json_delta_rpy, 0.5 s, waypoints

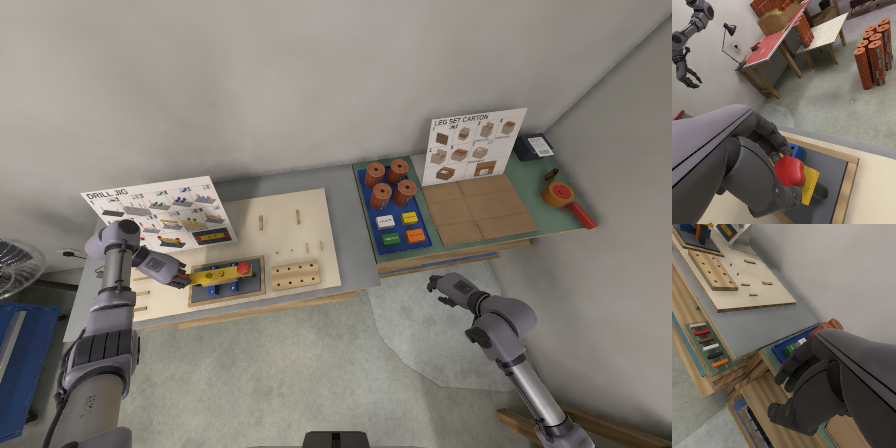R 311 -320 188, 0 0 -100, 82 57 0, 22, tips 15 29 124, 22 66 126, 5 65 125, -11 40 66, -27 38 60. L 362 531 152, 1 0 -100, 46 89 0, 33, tips 14 -21 124, 23 -70 125, 5 -68 125, -12 -43 55, -28 -40 51. Base. Head 0 66. Camera 220 0 928, 41 0 -91, 0 -100 0

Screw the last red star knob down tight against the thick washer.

{"right": {"position": {"x": -0.6, "y": 0.7, "z": -0.3}, "rotation": {"roll": 0.1, "pitch": 0.0, "yaw": 0.0}, "grip": 0.22, "thumb": {"thumb_x": 0.1, "thumb_y": 0.8, "thumb_z": 0.0}, "index": {"index_x": 0.5, "index_y": 0.8, "index_z": -0.2}, "middle": {"middle_x": 0.0, "middle_y": 0.0, "middle_z": -0.1}, "ring": {"ring_x": -0.1, "ring_y": 0.0, "ring_z": -0.3}, "little": {"little_x": -0.2, "little_y": -0.2, "little_z": -0.6}}, "left": {"position": {"x": -1.4, "y": 0.9, "z": -0.2}, "rotation": {"roll": 0.2, "pitch": 0.5, "yaw": 12.6}, "grip": 0.46, "thumb": {"thumb_x": 0.3, "thumb_y": 6.6, "thumb_z": 0.1}, "index": {"index_x": 1.1, "index_y": -7.1, "index_z": 0.1}, "middle": {"middle_x": 0.0, "middle_y": -8.9, "middle_z": 0.2}, "ring": {"ring_x": 0.0, "ring_y": 1.0, "ring_z": 2.0}, "little": {"little_x": 0.0, "little_y": 1.0, "little_z": 1.0}}, "base": {"forward": 0.0, "left": 0.1, "turn_left": 0.0}}
